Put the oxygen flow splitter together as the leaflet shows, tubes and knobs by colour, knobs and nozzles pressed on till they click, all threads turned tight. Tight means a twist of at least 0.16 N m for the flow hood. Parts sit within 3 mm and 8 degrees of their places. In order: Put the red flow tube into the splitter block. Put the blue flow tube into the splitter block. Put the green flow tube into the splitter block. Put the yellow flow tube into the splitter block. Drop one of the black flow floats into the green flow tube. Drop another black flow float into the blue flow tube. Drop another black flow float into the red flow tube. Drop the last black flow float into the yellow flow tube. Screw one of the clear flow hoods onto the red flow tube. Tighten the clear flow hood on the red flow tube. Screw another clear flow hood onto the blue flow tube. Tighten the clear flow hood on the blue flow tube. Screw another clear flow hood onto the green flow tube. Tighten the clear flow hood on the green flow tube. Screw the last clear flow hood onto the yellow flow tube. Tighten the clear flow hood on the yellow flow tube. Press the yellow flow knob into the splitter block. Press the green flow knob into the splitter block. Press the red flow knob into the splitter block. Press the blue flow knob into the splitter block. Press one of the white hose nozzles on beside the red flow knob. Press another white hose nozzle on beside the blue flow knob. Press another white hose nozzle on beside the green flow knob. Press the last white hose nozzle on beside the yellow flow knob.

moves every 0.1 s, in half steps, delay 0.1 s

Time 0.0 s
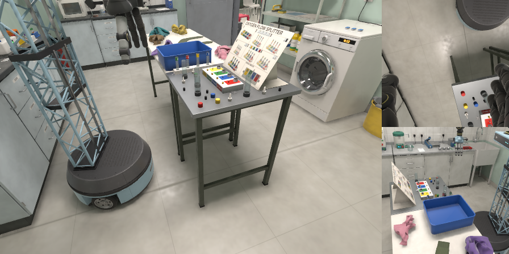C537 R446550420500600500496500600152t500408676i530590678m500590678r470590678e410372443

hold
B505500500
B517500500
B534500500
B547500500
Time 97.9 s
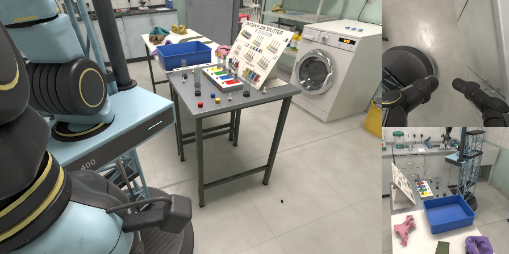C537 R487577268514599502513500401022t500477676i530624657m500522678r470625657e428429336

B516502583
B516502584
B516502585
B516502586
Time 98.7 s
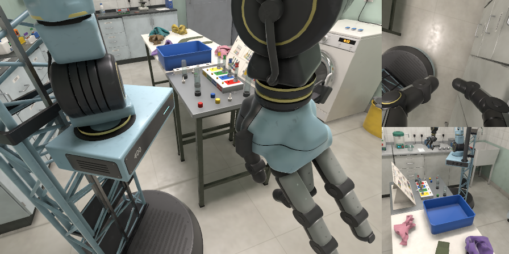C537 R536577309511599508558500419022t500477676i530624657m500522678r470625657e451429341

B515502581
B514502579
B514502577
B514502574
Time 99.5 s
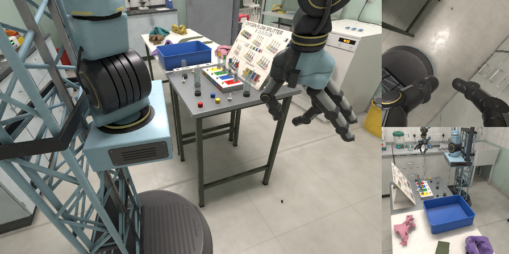C537 R557577355507599512585500447022t500477676i530624657m500522678r470625657e468429354

R500500498 B510502553
B509502548
B507502543
B506502538
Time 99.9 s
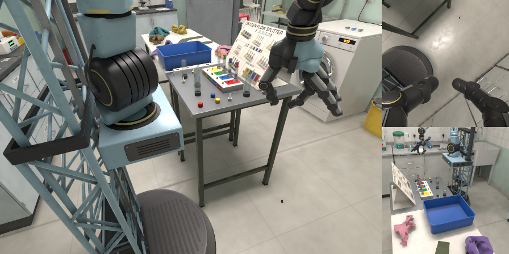C537 R560577373505599513591500459022t500477676i530624657m500522678r470625657e472429360

B505502533
B505502527
R500500498 B504502522
B502502515
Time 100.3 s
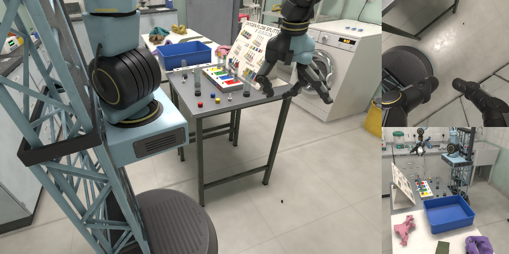C537 R561577384504599513594500467022t500477676i530624657m500522678r470625657e474429363

B501502509
R500498498
hold
hold
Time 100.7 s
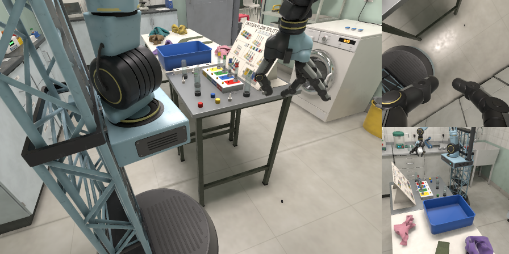C537 R561577385504599513595500468022t500477676i530624657m500522678r470625657e474429364

hold
hold
hold
hold
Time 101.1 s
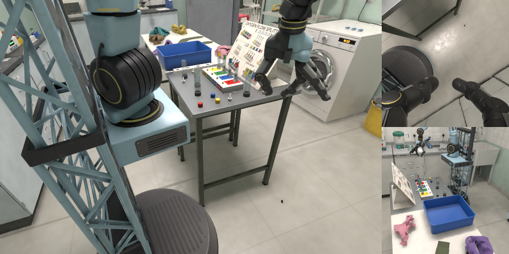C537 R561577385504599513595500468022t500477676i530624657m500522678r470625657e474429364

B500500500
R500506500
R500512500e500512500
R500520500e498522500
R500526500e494530503
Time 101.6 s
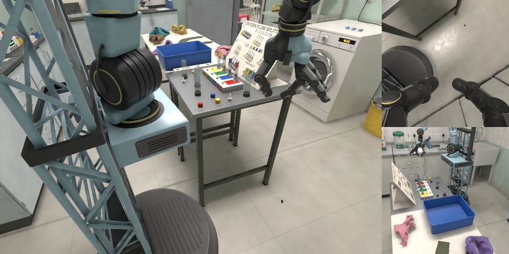C537 R561580385504599513595500468022t500477676i530624657m500522678r470625657e474432363

R500532500e498534502
R500538500e498540500
R500544500e502544498
R500550500e506546497
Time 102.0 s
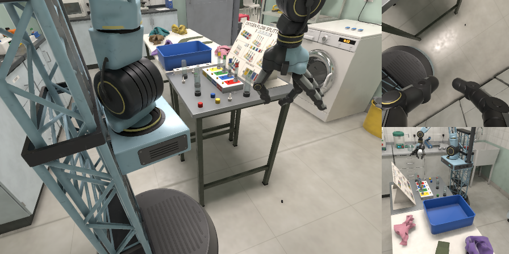C537 R561588385504599513595500468022t500477676i530624657m500522678r470625657e474439363

R500554500e510546496
R500552500e506544497
R500544500e500544500
R500544500e498544500
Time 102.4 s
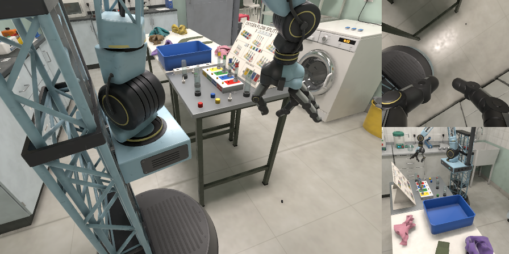C537 R561598385504599513595500468022t500477676i530624657m500522678r470625657e476449363

R500544500e498544500
R498546500e500544500
R500542500e498544502
R500542500e498544500
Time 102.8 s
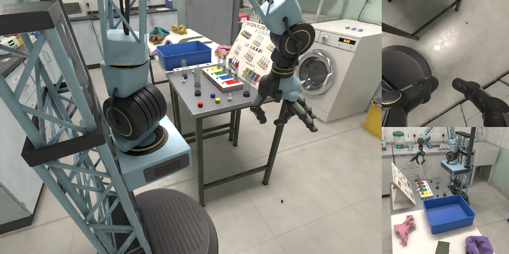C537 R561608385504599513595500468022t500477676i530624657m500522678r470625657e476458363

R500544500e500544500
R500544500e500544500
R500542500e498544502
R500544500e500544500
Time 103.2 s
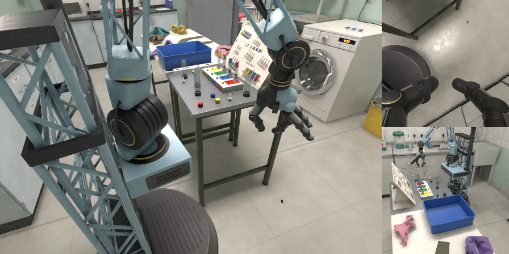C537 R561616385504599513595500468022t500477676i530624657m500522678r470625657e476467363

R500544500e500544500
R500544500e500544500
R500542500e498544500
R500546500e500544500
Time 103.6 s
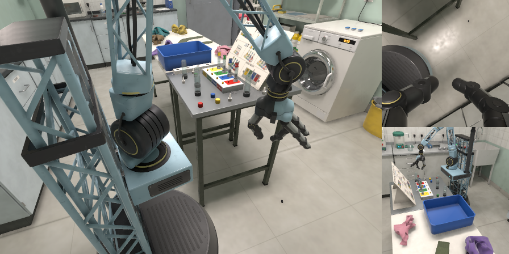C537 R561626385504599513595500468022t500477676i530624657m500522678r470625657e476476363

R500546500e500544500
R498544500e498544500
R500540500e496544501
R500544500e500546500
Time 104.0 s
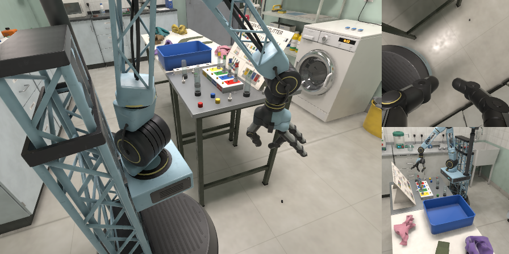C537 R561635385504599513595500468022t500477676i530624657m500522678r470625657e475485363

R500544500e500544500
R500544498e500544500
R500544500e500544500
R500546500e502546500
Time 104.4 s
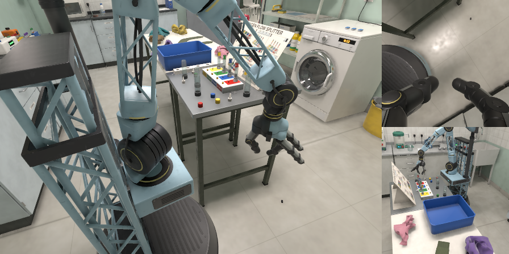C537 R561644385504599513595500468022t500477676i530624657m500522678r470625657e476494363

R500544500e498544500
R500542500e498544500
R500544500e498544500
R500546500e502546500
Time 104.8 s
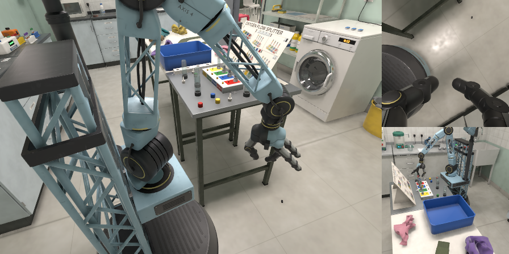C537 R561653385504599513595500468022t500477676i530624657m500522678r470625657e476503363

R500546500e500546500
R500544500e498546500
R500546500e500546500
R500544500e500544502
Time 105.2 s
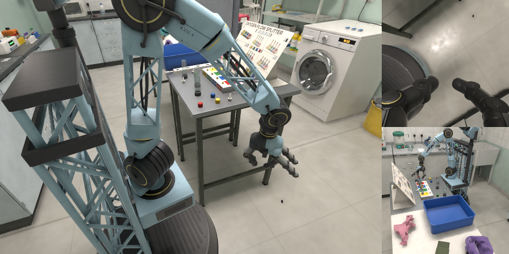C537 R561661385504599513595500468022t500477676i530624657m500522678r470625657e476512363

R500544500e500544500
R500542500e498544500
R500544500e498544500
R500540500e496544503
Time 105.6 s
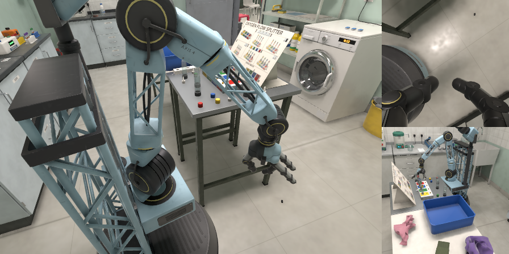C537 R561670385504599513595500468022t500477676i530624657m500522678r470625657e475521363

R500536500e493542505
R500528500e491538506
R500522500e494526503
R500514498e498516500
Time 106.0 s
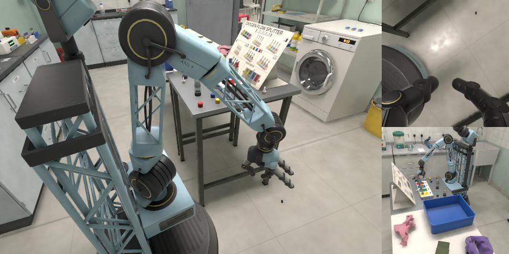C537 R561676385504599513595500468022t500477676i530624657m500522678r470625657e474529364

R500508500
hold
hold
hold
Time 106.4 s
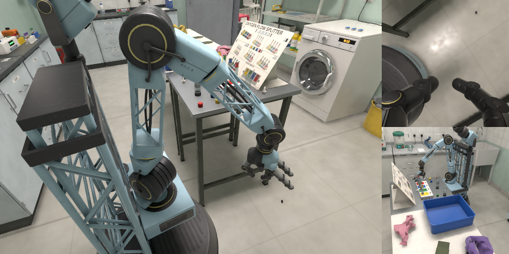C537 R561677385504599513595500468022t500477676i530624657m500522678r470625657e474529364

Rt500498501m500502501
Rt500484505m500515505
Rt500460507m500539506
Rt500442502m500553502
Rt500446496m500553495
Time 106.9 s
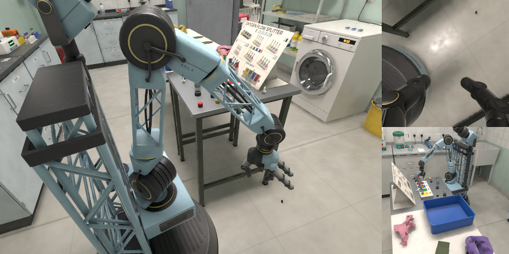C537 R561677385504599513595500468088t500444684i530624657m500556685r470625657e474529364

Rt500466493
Rt500480493
hold
hold
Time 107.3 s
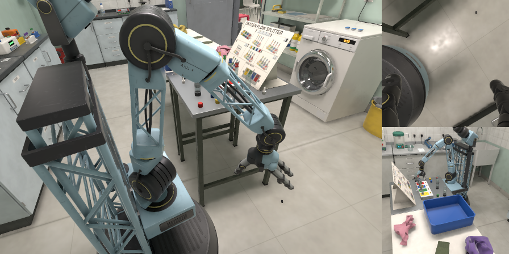C537 R561677385504599513595500468152t500409677i530624657m500590678r470625657e474529364

Rt500498499
hold
hold
Re500500490
hold
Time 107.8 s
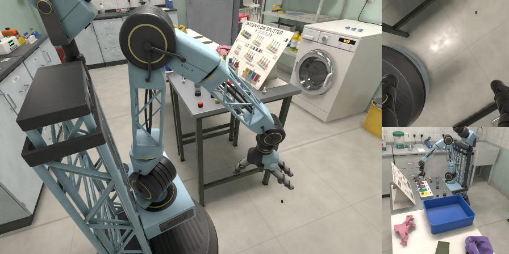C537 R561677385504599513595500468152t500407676i530624657m500590678r470625657e474529363

hold
Re502502488
hold
Re501502484
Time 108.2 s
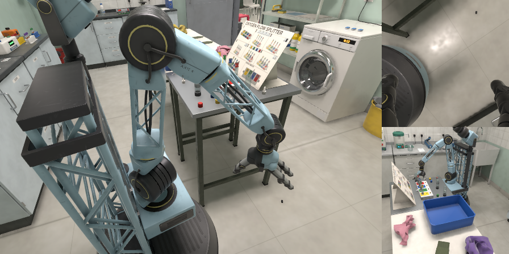C537 R561677385504599513595500468152t500407676i530624657m500590678r470625657e474530361

hold
Re502500486
hold
Re503502481
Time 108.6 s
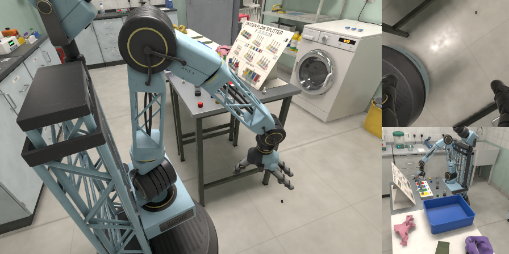C537 R561677385504599513595500468152t500407676i530624657m500590678r470625657e475530359

hold
Re503502479
hold
Re504502477
